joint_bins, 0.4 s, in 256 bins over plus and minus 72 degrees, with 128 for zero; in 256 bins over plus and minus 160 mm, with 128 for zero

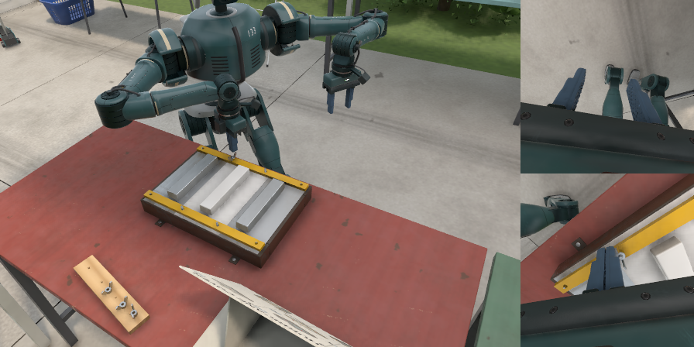R joints 92 43 -91 127 -88 90 -15, 342 -132 96, 0 0 -100, 99 15 0, 0. L joints 93 59 -82 120 96 -98 59, 386 235 144, 1 0 -100, -4 -100 0, 57. Torso joints 320. Base. Camera 1261 -474 842, -68 32 -66, 46 89 -5

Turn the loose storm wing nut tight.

128 131 129 122 129 129 120 70 128 128 128 128 128 128 128 132 128 128 128 128
